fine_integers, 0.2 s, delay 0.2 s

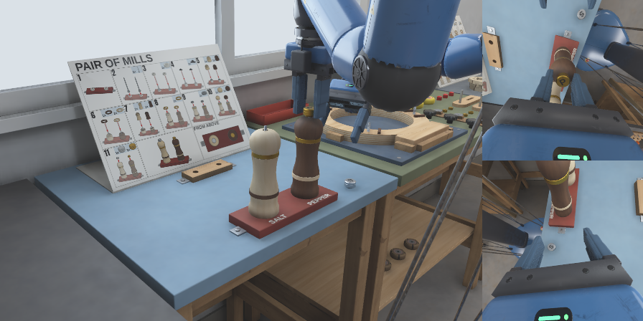R 417 -108 105, -17 69 -71, 97 24 0, 77. L 394 19 187, 0 0 -100, -100 -7 0, 37. Base. Camera -141 687 422, 68 -63 -38, -67 -74 0
41728,-10758,10491,-15075,-19312,-6276,7742,39356,1917,18672,-22991,21404,65,3706,0,0,0

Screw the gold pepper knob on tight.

41724,-10779,10516,-15075,-19312,-6276,7742,39310,1968,18725,-28952,12198,64,1506,-10,1,-1
